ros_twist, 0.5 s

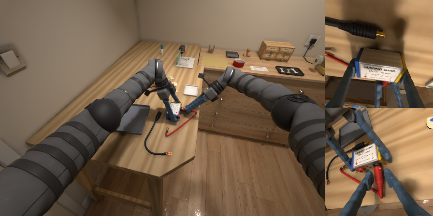R 691 -128 33, -9 69 -72, 91 -24 -34, 28. L 675 -62 27, -10 -42 -90, 97 -26 1, 109. Camera 104 1 564, 74 1 -67, 2 -100 0

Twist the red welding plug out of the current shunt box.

right_twist: {linear: {x: 0.000, y: 0.001, z: 0.000}, angular: {x: 0.03, y: 0.02, z: -0.01}}
right_gripper: {position: 0.000}
left_twist: {linear: {x: 0.000, y: 0.000, z: 0.000}, angular: {x: 0.00, y: 0.00, z: 0.00}}
left_gripper: {position: 0.093}
